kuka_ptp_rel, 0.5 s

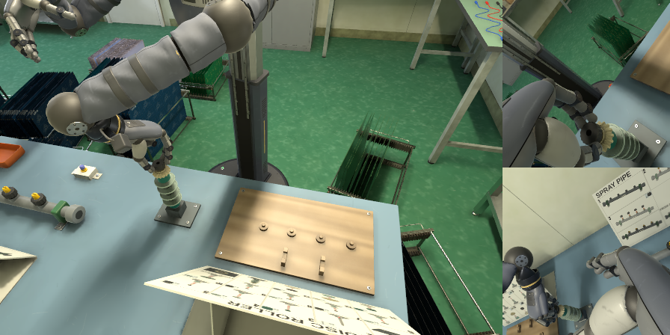R joints 46 41 -21 122 -110 78 -86, 510 -100 436, -1 90 -44, 93 -15 -33, 96, tips 15 -12 123, 21 106 124, 4 106 125, -13 107 122, -28 104 102. L joints 88 15 -108 50 116 -108 -154, 551 168 198, 0 0 -100, 99 -15 0, 23, tips 15 -26 124, 24 -64 126, 6 -65 125, -10 -42 56, -22 -41 51. Torso joints 850. Base. Camera 840 617 676, -57 -38 -73, -51 86 -4

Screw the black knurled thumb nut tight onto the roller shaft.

R: PTP_REL {A1 -0.23, A2 0.05, A3 0.01, A4 0.04, A5 -0.07, A6 -0.16, A7 -0.10}
L: PTP_REL {A1 -2.21, A2 11.70, A3 6.25, A4 6.68, A5 11.40, A6 16.22, A7 38.28}
L: GRIP(36.8)
L: SET_thumb({thumb_x -0.3, thumb_y 5.2, thumb_z 0.0})
L: SET_index({index_x 0.2, index_y -8.3, index_z 0.2})
L: SET_middle({middle_x 0.4, middle_y -6.5, middle_z 0.3})
L: SET_ring({ring_x 0.5, ring_y 1.5, ring_z 5.4})
L: SET_little({little_x -0.4, little_y 2.0, little_z 5.0})
SET_torso({t1 1.2})
